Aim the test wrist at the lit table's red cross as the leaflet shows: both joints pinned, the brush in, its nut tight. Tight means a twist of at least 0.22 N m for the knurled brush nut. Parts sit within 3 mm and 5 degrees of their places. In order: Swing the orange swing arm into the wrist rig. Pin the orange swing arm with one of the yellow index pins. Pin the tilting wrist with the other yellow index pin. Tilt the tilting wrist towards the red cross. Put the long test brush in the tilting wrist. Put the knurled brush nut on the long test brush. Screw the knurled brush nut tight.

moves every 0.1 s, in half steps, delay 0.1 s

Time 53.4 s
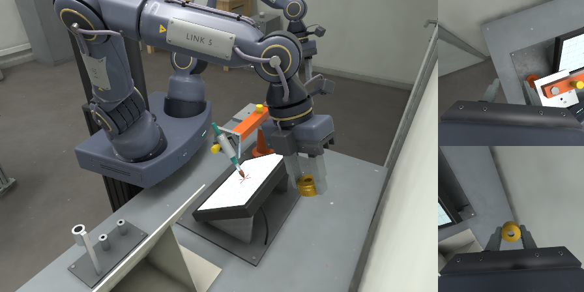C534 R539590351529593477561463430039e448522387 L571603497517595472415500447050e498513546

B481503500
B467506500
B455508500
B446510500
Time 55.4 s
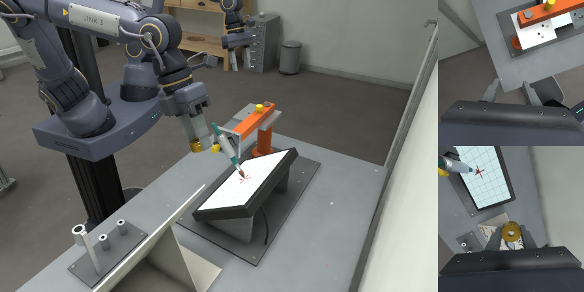C534 R490591384529593477561463430039e398522420 L521603530517595472415500447050e448513579

R497508559490484499500
R498510589483476497500
R497514605482470499500
R497514610482468499500
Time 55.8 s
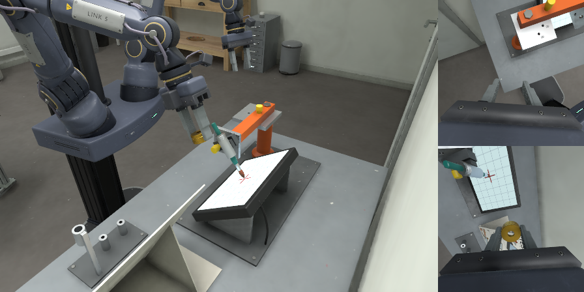C534 R490593397534590473569457442039e396519423 L521603530517595472415500447050e448513579

R497514610482470499500
R497512613480470497500
R498512615480468497500
R501510606483470497500
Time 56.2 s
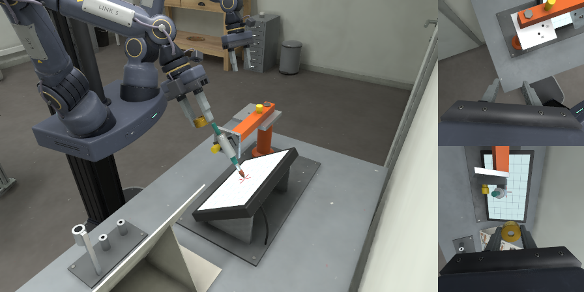C534 R489596420541586469579449466039e393515429 L521604530517595473415500447050e448513579

R505512591486474497500
R513524561489480500500
R520538526493488499500
R518536501
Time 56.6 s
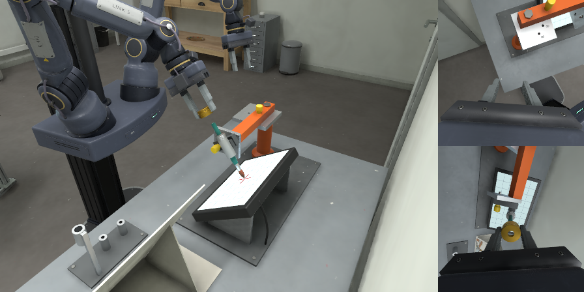C534 R491600436547582468583446485039e397515432 L521603530517595472415500447050e448513579

R511524494496492501500
R506508494477462514500
R500502497460436525500
R499498499469448520500
